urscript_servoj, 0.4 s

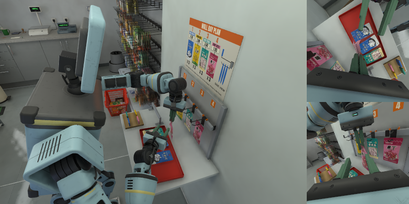R joints 41 43 -47 137 7 -32 -142, 436 -49 1041, 69 72 -8, 73 -69 1, 44. L joints 104 10 -72 76 89 -102 112, 508 1 1048, -12 -11 -99, -72 70 1, 2. Torso joints 463. Base. Camera 207 -622 1674, 24 77 -59, 96 -29 0
servoj([0.7138, 0.7464, -0.8196, 2.3848, 0.1242, -0.5595, -2.4832]) # right
rq_move(153) # right
servoj([1.8103, 0.1667, -1.2520, 1.3239, 1.5574, -1.7860, 1.9585]) # left
rq_move(251) # left
set_torso([0.463])
set_base([0.000, 0.000, 0.0000])

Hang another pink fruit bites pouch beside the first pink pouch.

servoj([0.7180, 0.7474, -0.8183, 2.3887, 0.1262, -0.5631, -2.4828]) # right
servoj([1.8910, 0.1931, -1.3323, 1.3254, 1.6657, -1.7947, 1.5897]) # left
rq_move(255) # left
set_torso([0.462])
set_base([0.000, 0.000, -0.0001])
